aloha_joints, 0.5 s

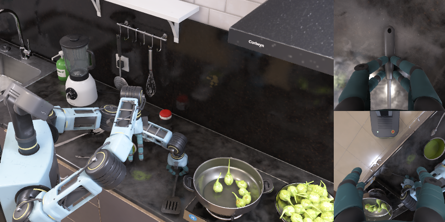R joints 124 3 -93 75 123 -97 -16, 407 62 334, 0 0 -100, 0 100 0, 112, tips 19 -66 131, 19 66 131, -19 66 131, -19 -66 131. L joints 75 22 -83 59 -119 89 19, 608 216 28, 9 28 -96, 95 -32 0, 3, tips 19 9 131, 19 -10 131, -19 -15 132, -19 15 132. Torso joints 700. Camera 324 -1114 1372, 14 79 -60, 99 -16 1
[1.300, 0.382, -1.447, 1.025, -2.081, 1.554, 0.335, 0.03, 0.019, 0.009, 0.131, 0.019, -0.010, 0.131, -0.019, -0.015, 0.132, -0.019, 0.015, 0.132, 2.167, 0.045, -1.617, 1.315, 2.152, -1.699, -0.276, 1.00, 0.019, -0.066, 0.131, 0.019, 0.066, 0.131, -0.019, 0.066, 0.131, -0.019, -0.066, 0.131, 0.700]

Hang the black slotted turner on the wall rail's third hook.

[1.372, 0.412, -1.419, 1.089, -2.047, 1.646, 0.334, 0.02, 0.019, 0.009, 0.130, 0.019, -0.009, 0.130, -0.019, -0.005, 0.128, -0.019, 0.005, 0.128, 2.167, 0.046, -1.617, 1.315, 2.152, -1.699, -0.276, 1.00, 0.019, -0.066, 0.131, 0.019, 0.066, 0.131, -0.019, 0.066, 0.131, -0.019, -0.066, 0.131, 0.700]
